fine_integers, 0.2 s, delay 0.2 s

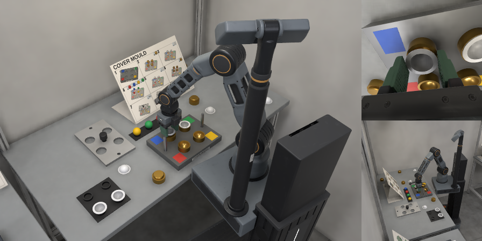R 400 162 958, 1 1 -100, 18 -98 -1, 49. Base. Camera -555 730 1967, 63 -42 -65, -54 -84 1
40035,16155,95753,-31187,-2885,-127,4943,0,0,0

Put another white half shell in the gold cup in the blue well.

40000,16081,94432,-31192,-2745,-151,6143,-9,2,5
